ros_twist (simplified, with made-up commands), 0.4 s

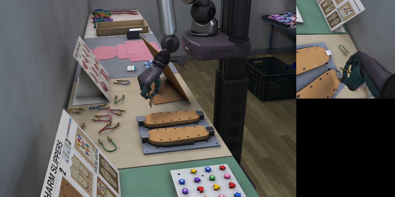R 359 276 149, 3 -12 -99, 86 51 -4, 1, tips 17 34 107, 19 54 108, 7 45 63, -10 43 55, -22 42 51. Base. Camera 495 1451 689, -10 -90 -42, -99 13 -4

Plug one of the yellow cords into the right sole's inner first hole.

twist: {linear: {x: -0.045, y: -0.049, z: -0.045}, angular: {x: -0.71, y: -0.28, z: -0.59}}
gripper: {position: 0.000}
thumb: {thumb_x: 0.000, thumb_y: 0.000, thumb_z: 0.000}
index: {index_x: 0.000, index_y: 0.000, index_z: 0.000}
middle: {middle_x: 0.000, middle_y: 0.000, middle_z: 0.000}
ring: {ring_x: 0.000, ring_y: 0.000, ring_z: 0.000}
little: {little_x: 0.000, little_y: 0.000, little_z: 0.000}
cmd_vel: {linear: {x: 0.000, y: 0.000}, angular: {z: 0.000}}
